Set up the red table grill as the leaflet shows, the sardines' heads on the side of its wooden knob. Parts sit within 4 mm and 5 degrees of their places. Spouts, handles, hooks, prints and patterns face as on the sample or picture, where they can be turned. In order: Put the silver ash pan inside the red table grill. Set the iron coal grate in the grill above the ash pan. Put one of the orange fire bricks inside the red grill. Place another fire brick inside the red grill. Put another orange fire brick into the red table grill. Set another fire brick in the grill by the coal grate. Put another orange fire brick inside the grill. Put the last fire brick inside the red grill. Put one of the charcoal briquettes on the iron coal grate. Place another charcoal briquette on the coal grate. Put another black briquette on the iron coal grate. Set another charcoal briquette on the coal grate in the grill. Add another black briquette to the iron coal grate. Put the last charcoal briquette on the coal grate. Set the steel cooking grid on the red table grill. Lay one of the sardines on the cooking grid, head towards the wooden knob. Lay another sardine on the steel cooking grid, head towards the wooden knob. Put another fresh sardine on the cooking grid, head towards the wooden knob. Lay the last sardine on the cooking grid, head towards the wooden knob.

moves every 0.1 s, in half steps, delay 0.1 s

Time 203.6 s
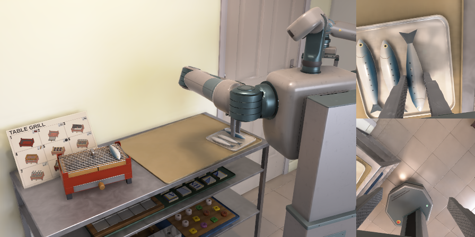C524 R665626649500600500593500464128e746579636 L574702674500600500573500568032e510607623

L407402466500504500500e419432456
L380420459499506501500e404442440
L366438453499506501500
L359458449500508500500
L356468446499508499500
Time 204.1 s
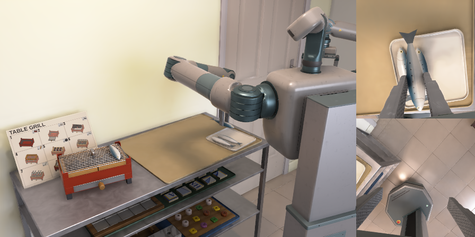C524 R665626649500600500593500464128e746579636 L553687667500600501576500566032e490595610

L356474443499508499500
L357476439499508501500e408488402
L360478433499508501500e414486397
L363480428499508501500e418486389
L364478423500508500500
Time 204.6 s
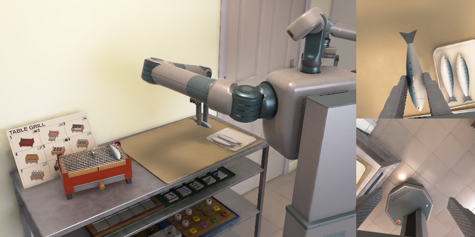C524 R665626649500600500593500464128e746579635 L520681654500600501580499560032e469592588

L366480419500508500500
L369478416499508501500
L372480413499508501500
L373478412499508501500e452504375
L374478411499508501500e459502374
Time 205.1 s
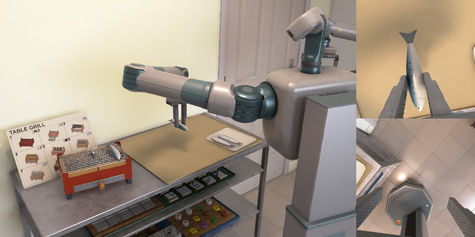C524 R665626649500600500593500464128e746579635 L494678638500600501583499556032e455593560

L376478409499508501500e468502377
L377480408500506500500
L377480405500506500500
L379480404500508500500
L379480404499508501500
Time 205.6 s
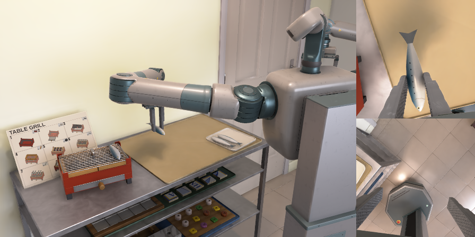C524 R665626649500600500593500464128e746579636 L468673619501600501586499551032e449595533

L380480402499508501500
L380482402499508501500
L380484402499508501500
L380490402499508501500
L381496404499506501500
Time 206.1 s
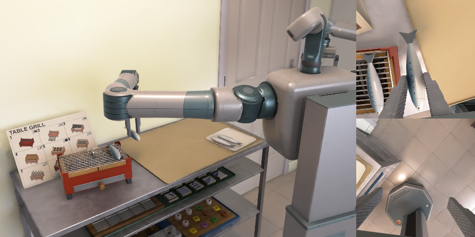C524 R665626649500600500593500464128e746579636 L441670598501600501589499546032e450601511

L383506405499506501500
L388516411
L410532426
L436546445
L466544469
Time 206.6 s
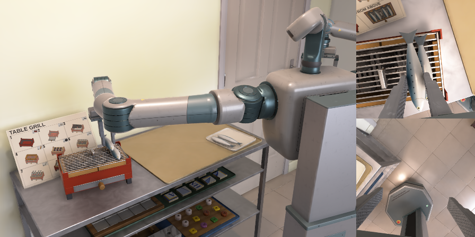C524 R665626648500600500593500464128e746579636 L417675579501600500590499543032e452604501

L486536486
L497520497
hold
hold
hold
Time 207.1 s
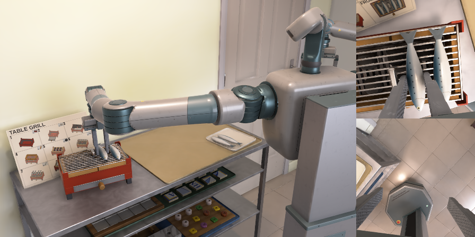C524 R665626649501600500593499464128e746579636 L415680577500600500590500543032e452605501

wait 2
L504496499
L508496500
hold
L506496500
hold
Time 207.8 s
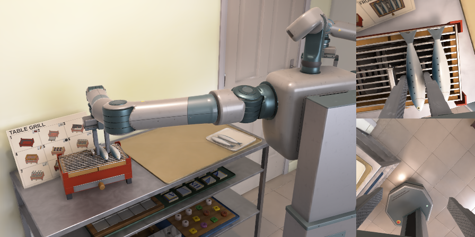C524 R665626649501600500593500464128e746579636 L416680578500600500590500543032e452605501

hold
L501502499
L503508497
L503512497
L503512497501500501500
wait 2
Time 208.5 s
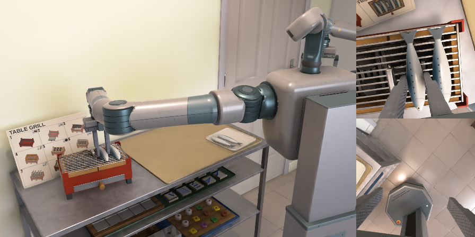C524 R665626649501600500593500464128e746579636 L415682578500600500590500543032e452605501

hold
hold
L501498499500500500509
hold
hold
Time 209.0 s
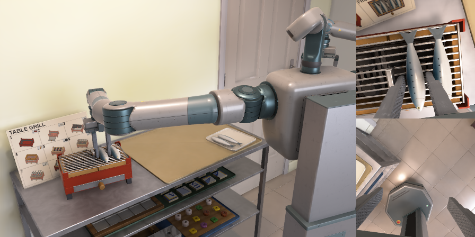C524 R665626649501600500593500464128e746579636 L415683577500600500590500543041e452605501

hold
L504486499
L504466499
L516444513500504500500
L538428535500508500500
L566434564500520500500
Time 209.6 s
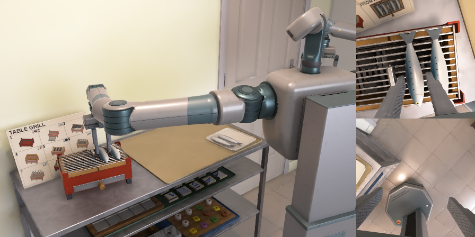C524 R665626648501600500593499464128e746579636 L418675579500600501591500541041e452604501

Re499500501 L590456588500534500500e489474559
L602482599500550500500e487472572
L602498599500560500500e488472579
L600510595500566500500e491476582
L600516589499568499500e494476585
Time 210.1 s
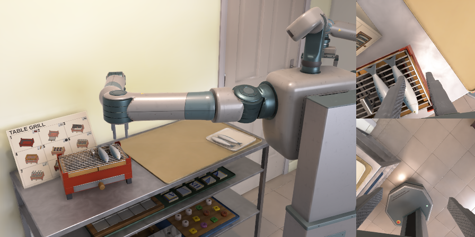C524 R665626649501600500593499464128e746579636 L437671599499600500600501507041e449599515

L604518585501570499500
L606518581501570499500
L607518577501570499500
L610520574501568499500
L613520571501568499500
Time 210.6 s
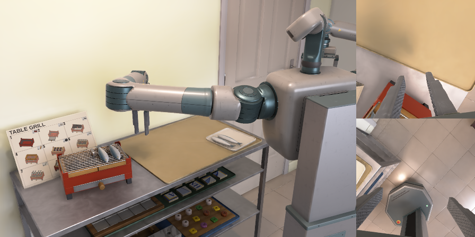C524 R665626649501600500593500464128e746579636 L459675617500600500590500457041e449596533

L614520570501568499500
L616520565500570500500e518488603
L616520563500570500500
L617518561500570500500
L619520560501568499500
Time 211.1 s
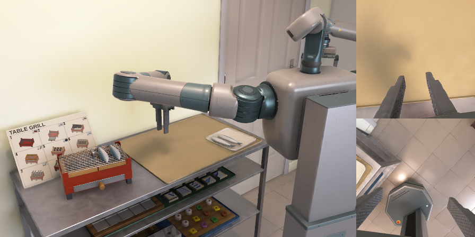C524 R665626649501600500593499464128e746579636 L484680632500600500557500418041e453594554

L620518558501568499500
L620520555501570499500e544502609
L621518554501570499500
L621518554500570500500
L622520551500568500500
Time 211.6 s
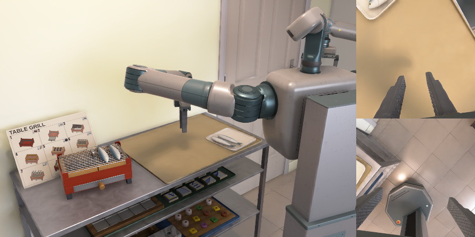C524 R665626649501600500593500464128e746579636 L509685644500600500509500400041e462595577

L620520553500568500500
L620522553501568499500e572514603
L620522553501570499500e576514599
L623524553501570499500e583516598
L624526551501568499500e593520596
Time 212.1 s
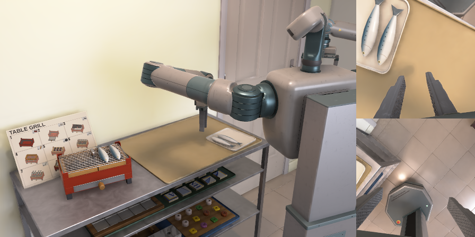C524 R665626649501600500593499464128e746579636 L535690656500600500459499409041e477597599

L627530554501562499497
L630534554500552500497
L619538551501538499500
L597544541501522499500
L565544526501510499500
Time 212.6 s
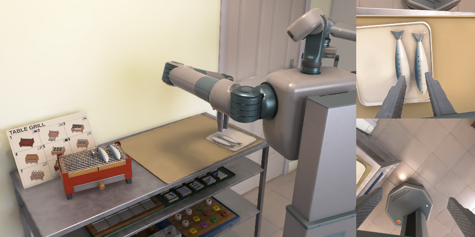C524 R666626649500600500593500464128e746580636 L563699668500600499429499430038e498604616

L532538513
L510526501
L500514497
hold
hold
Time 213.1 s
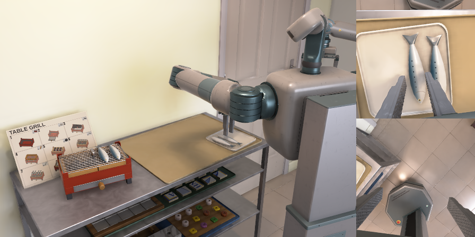C524 R665626649500600500593500464128e746579636 L565703669500600499428500430038e502608619

hold
hold
hold
L494500497
hold
hold
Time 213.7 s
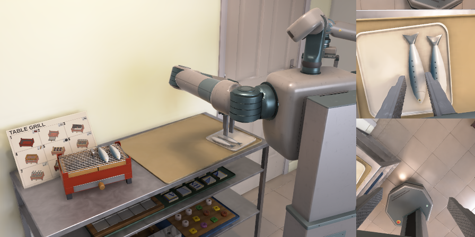C524 R665626649500600500593500464128e746580636 L565703669500600499428500430038e502608619

hold
hold
L499516499
L499534499
L497544497
L497540497
